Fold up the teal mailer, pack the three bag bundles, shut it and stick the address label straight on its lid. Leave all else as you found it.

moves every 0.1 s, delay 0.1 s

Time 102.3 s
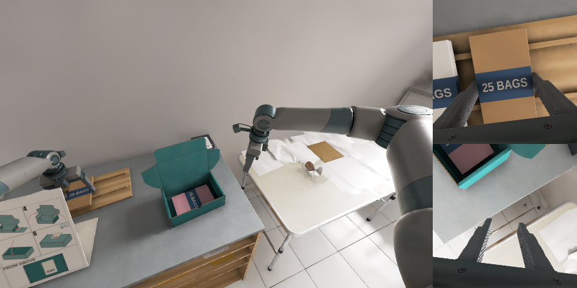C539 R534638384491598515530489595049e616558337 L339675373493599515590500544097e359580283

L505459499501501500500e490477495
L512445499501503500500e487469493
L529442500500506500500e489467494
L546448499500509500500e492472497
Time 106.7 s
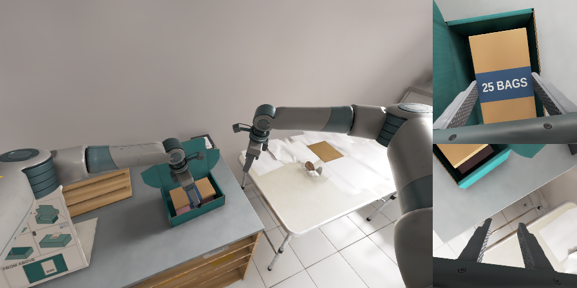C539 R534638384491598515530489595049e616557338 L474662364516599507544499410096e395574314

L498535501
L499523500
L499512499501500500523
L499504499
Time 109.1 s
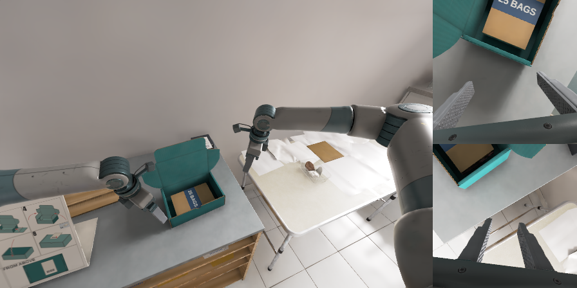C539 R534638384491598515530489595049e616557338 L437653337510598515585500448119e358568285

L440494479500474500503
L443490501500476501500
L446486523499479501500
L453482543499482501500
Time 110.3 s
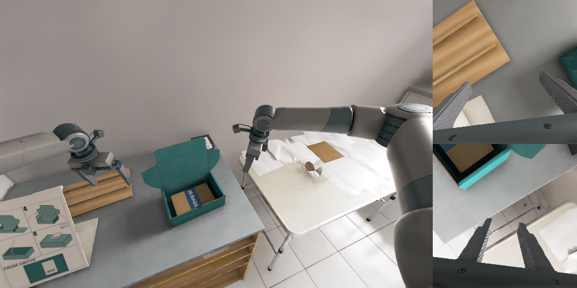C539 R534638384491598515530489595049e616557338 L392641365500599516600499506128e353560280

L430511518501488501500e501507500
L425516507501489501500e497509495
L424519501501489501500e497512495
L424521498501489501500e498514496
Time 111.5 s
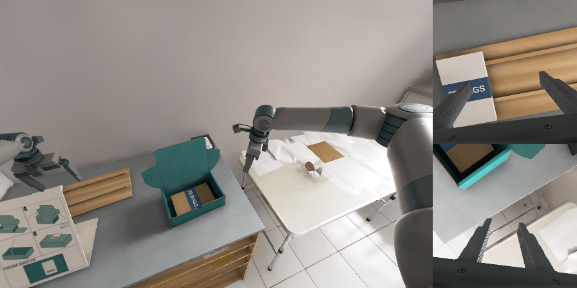C539 R534638384491598515530489595049e616557337 L325656372494599515592499540128e356571282

L451506455
L467504465
hold
hold
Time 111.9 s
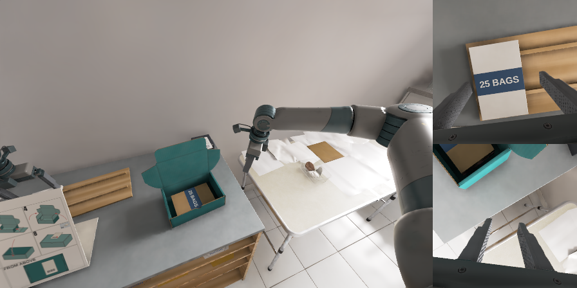C539 R534638384491598515530489595049e617557338 L308659360493599516590499543128e352573275

hold
hold
L501498498
hold
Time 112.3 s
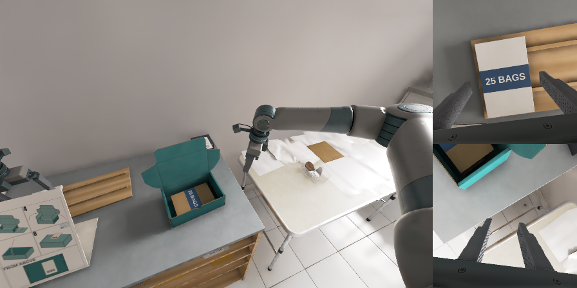C539 R534638384491599515530489595049e616557338 L306659358493599516590500543128e351573273

hold
L502498498
hold
hold
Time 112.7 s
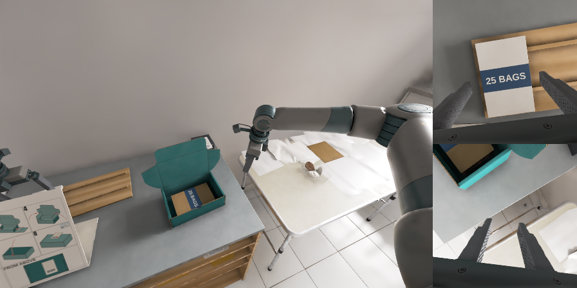C539 R534638384491598515530489595049e616557338 L307659358493598516590500543128e351573273

L502498498
hold
hold
hold
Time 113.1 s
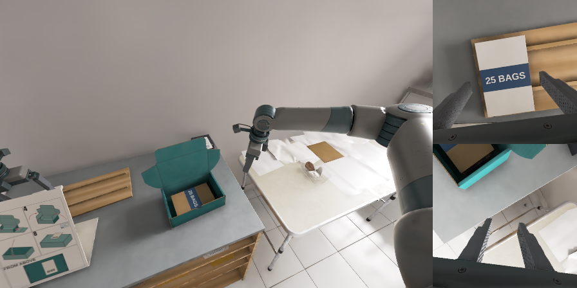C539 R534638384491598515530489595049e616557338 L307659357493598516590500543128e350573273

L501518499500499500500
L500536499
L501546499
L501543498
L501528498
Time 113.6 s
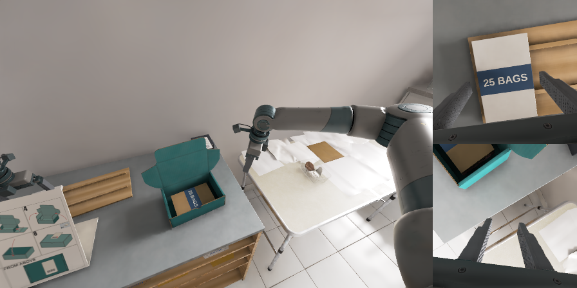C539 R534638384491598515530489595049e616557338 L306667358493599515590499543128e353578276

hold
L501504498
hold
hold
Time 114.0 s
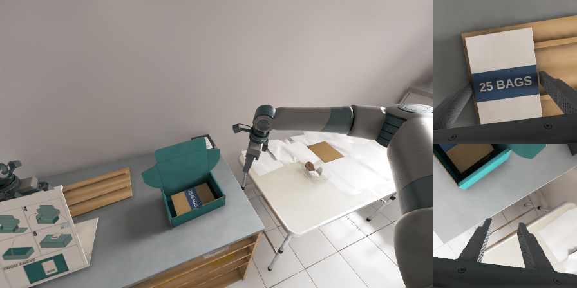C539 R534638384491598515530489595049e616557338 L306674357493599516590500543128e357582278

L502499499500500500466
hold
L502498498
hold
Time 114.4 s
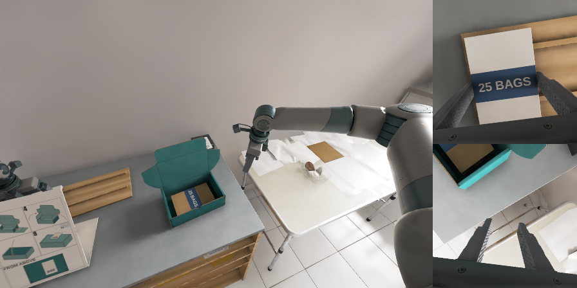C539 R534638384491598515530489595049e616557338 L306675358493599516590499543111e357583279

L501496498
L501488498e498492502
L502477499
L506460504
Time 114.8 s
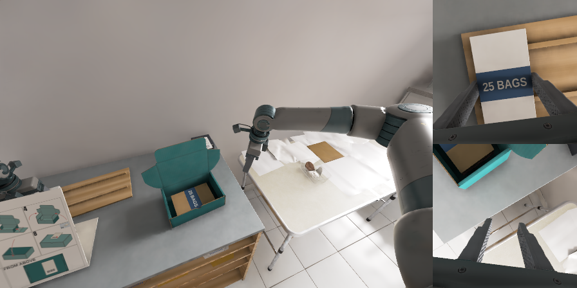C539 R534638384491598515530489595049e616557338 L307674357493599515590500543096e357582279

L512449509
L525454523
L539468535
L553480539500502500500e516490527
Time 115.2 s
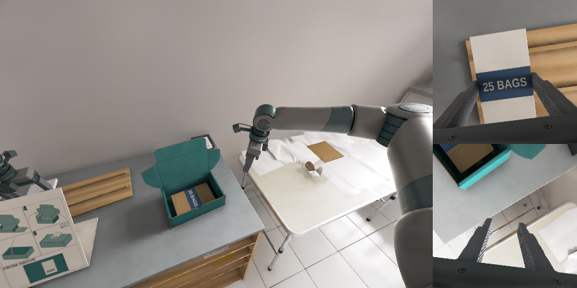C539 R534638384491598515530489595049e617557338 L309661361493598516590500543096e353574276

L562485535500504500500e512489519
L569483523500507500500
L572480512500509500500
L574478504500510500500
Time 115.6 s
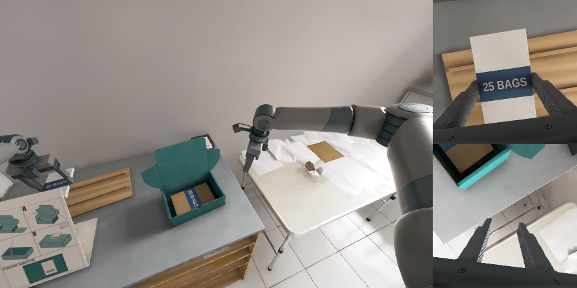C539 R534638384491599514530489595049e616557337 L326656372493599516591500540096e355570281

L574478500500510500500
L575478500500510499500e499486501
L575477500500510499500
L575477499500510499500
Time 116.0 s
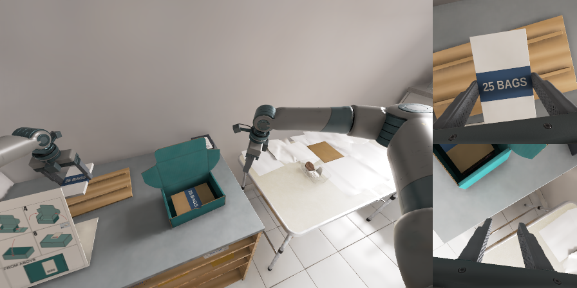C539 R534638384491598515530489595049e616557338 L349650374494598517595501531096e353566279

L575477498500511499500
L575479495500511499500e508490513
L573481491500511499500e508490513
L569488478499512499500
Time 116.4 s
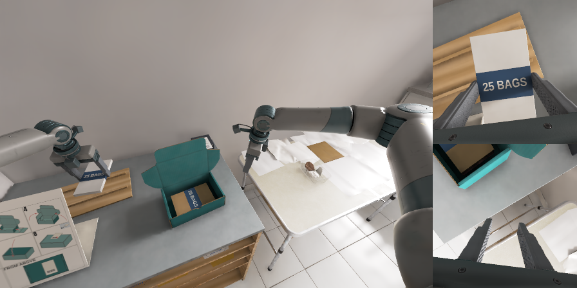C539 R534638384491599515530489595049e616557338 L372643374496598517598500520096e354562280

L563496465499513499500
L553504450499514499500
L544511440500514499500
L537516434500514500500e484507474
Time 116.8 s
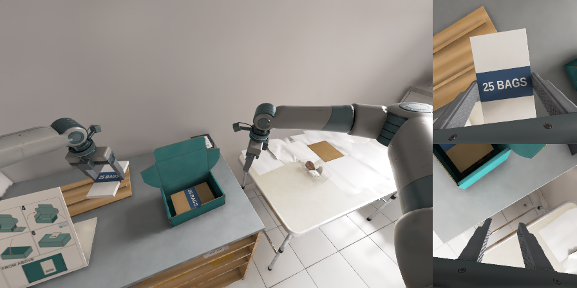C539 R534637384491598515530489595049e616556337 L392640365499598517600500507096e353558279

L534518432500513499500e485507474
L533519432499513499500
L534519433499513499500
L540519441499515499500
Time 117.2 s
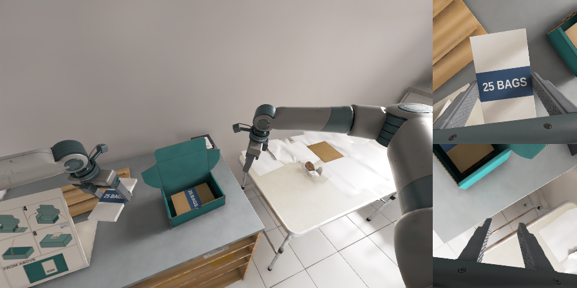C539 R534638384491598515530489595049e616557338 L404646346501598518600500492096e348561271

L547517453499518500500
L553514474499521500500
L557510495499524500500e523508538
L559507515500525499500e533506549
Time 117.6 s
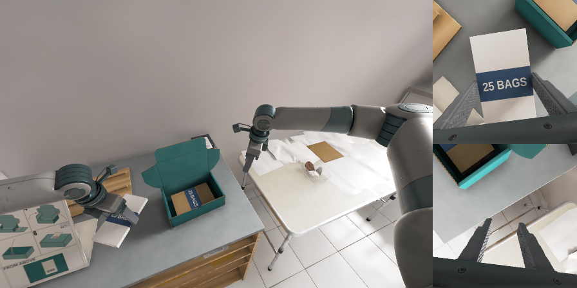C539 R534638384491598515530489595049e616557338 L417652330504598517597500474096e348566270

L562505527500526499500e538503554
L564503533500526499500e544504556
L565502536500526500500e548502556
L565502536500526500500e552502554
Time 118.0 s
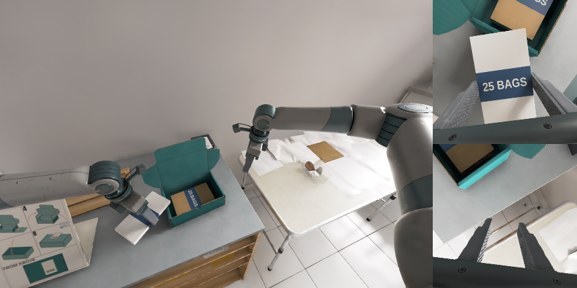C539 R534638384491599515530489595049e616557338 L436654336509599515586500449096e358567285

L564502537501526500500
L564502537501526500500
L564502537501526499500
L563503536501526499500
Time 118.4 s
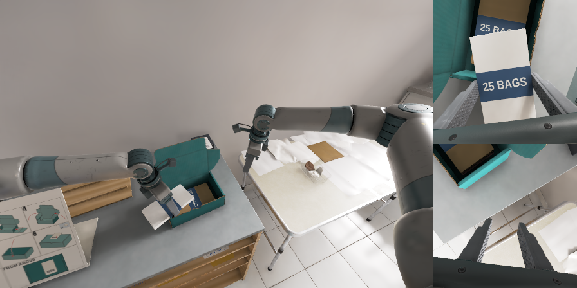C539 R534638384491598515530489595049e616557338 L455655348512599511568500427096e374568302

L559502534501524499500
L543501524501517500500
L524500513501510500500
hold
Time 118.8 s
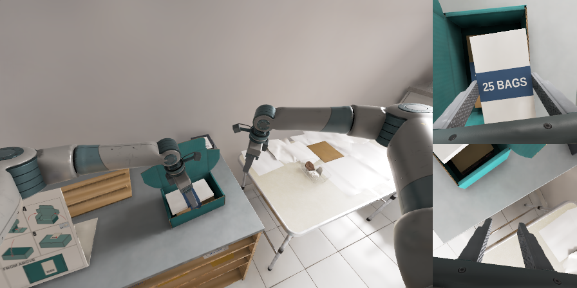C539 R534638384491598515530489595049e616557337 L474657359515599507547499412096e391570312

hold
hold
hold
hold
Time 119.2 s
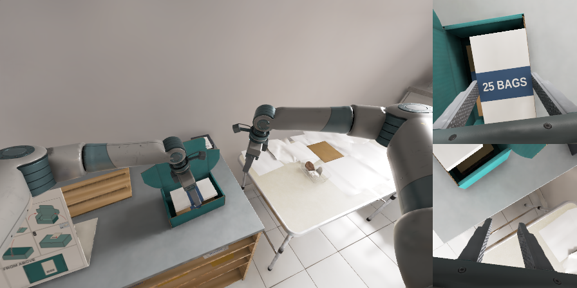C539 R534638384491598515530489595049e616557338 L476657360516599507544500410096e394571314

hold
L499499499
L498499499
hold
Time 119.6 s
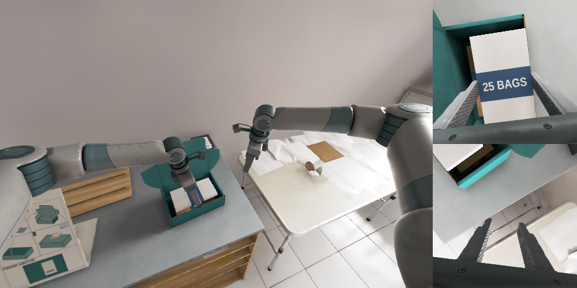C539 R534638384491598515530489595049e616557337 L476657360516599507544500410096e394571314

L498499499
hold
L499499499
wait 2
L495515509e505508501
L491531517e507517500
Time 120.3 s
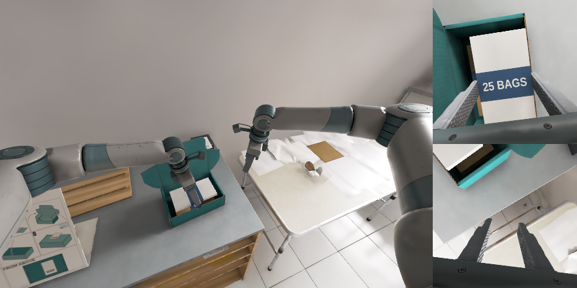C539 R534638384491598515530489595049e616557337 L476657360516599507544500410096e394571314

L490542517e510525500
L493542512e509525499
L496530504
L498517501501500500523
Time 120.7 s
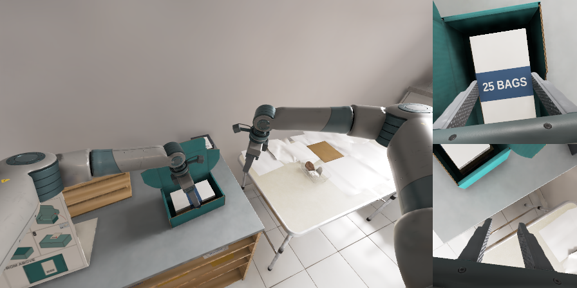C539 R534638384491598515530489595049e616557337 L474668365516599507544499410096e396576314

hold
hold
hold
L500495499
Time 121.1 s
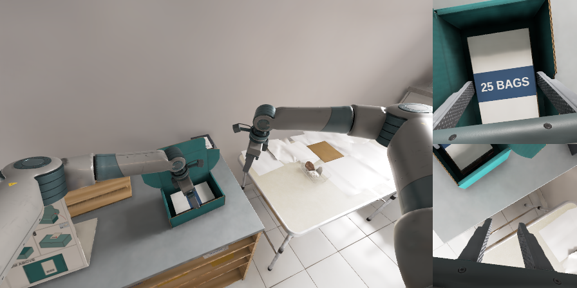C539 R534638384491598515530489595049e616557338 L473672366516599508544500410119e397579314

L500475499
L500453497
L504442488
L508446478
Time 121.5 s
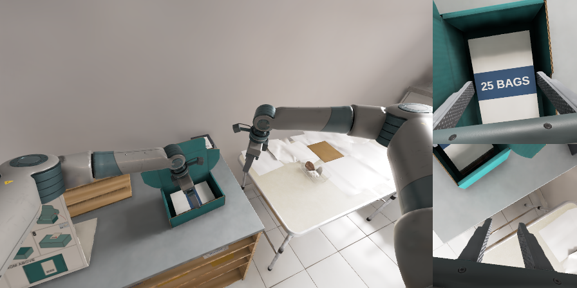C539 R534638384491598515530489595049e616557337 L474666366516598508544500410119e396576313

L508462479
L506479486
hold
hold
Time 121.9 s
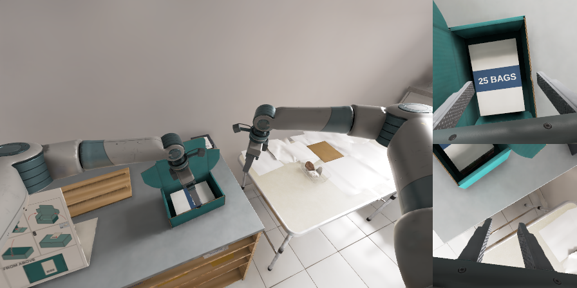C539 R534638384491598515530489595049e616557338 L476653361515598508544501410119e393568314

hold
hold
hold
L499499499 B499499500
L498499500e500498500 B498498501
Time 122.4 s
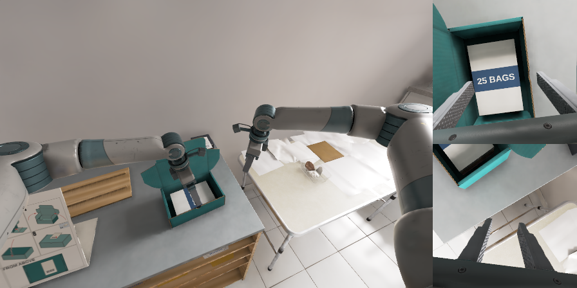C539 R534638384491598515530489595049e616557338 L476652360516598508544500410119e393568314

L497499501e500499500 B497497502
L495498503e500499500 B496495502
L494499504500501500500e500501500 B495494503
L493499505e500501500 B493493504
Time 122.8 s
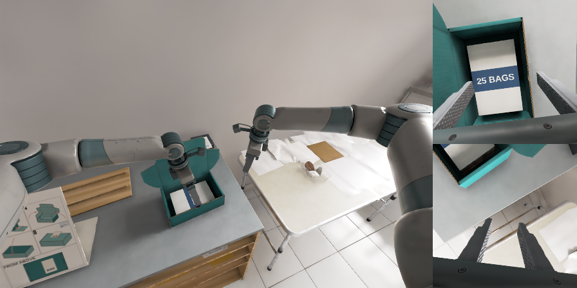C539 R534638384491598515530489595049e616557337 L476653361516598508544500410119e393567314

L492499506e498499499 B492492504
L490499507500501500500e498500499 B492491504
L490499508 B491490504
L489500509500502500500 B490489505
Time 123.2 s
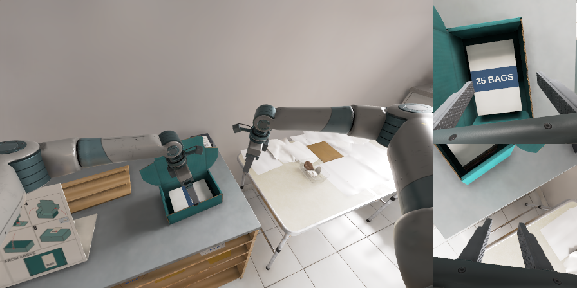C539 R534638384491598515530489595049e616557338 L473652363516598507543500410119e392567314

L489499510 B490488506
L488498510 B489488506
L488499511500501500500 B489488506
L487499511500502500500 B489488506
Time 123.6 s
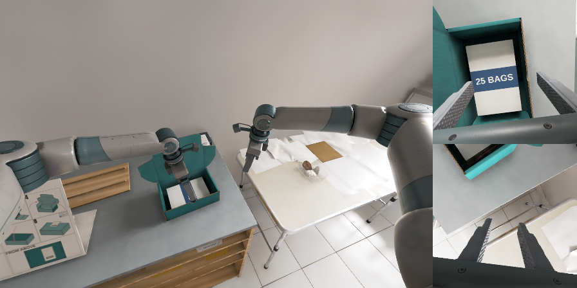C539 R534638384491598515530489595049e616557337 L470652366516598507541500409119e392567313

L487499511 B489487506
L488499511 B489488505
L489499511500501500500 B489488505
L489499510501501500500 B490489505
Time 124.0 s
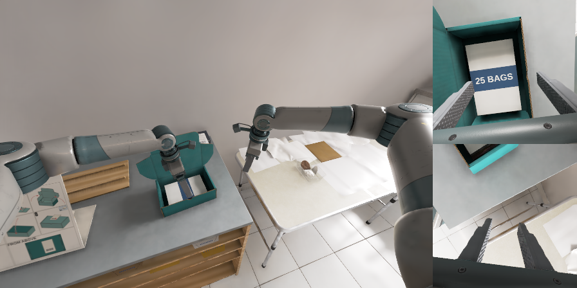C539 R534638384491598515530489595049e616557337 L466652370516599506540499408119e391567313

L489499510501502500500 B490489505
L489499509 B491490505
L490499509 B492491505
L492499507500501500500 B493492504
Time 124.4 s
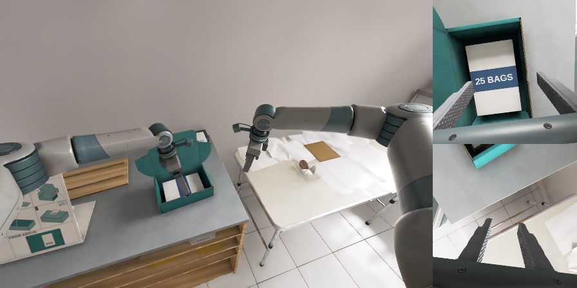C539 R534638384491598515530489595049e616557338 L463652374516598506538500408119e391568313

L493499506 B494493503
L494499505 B495495502
L495499504 B496496502
hold
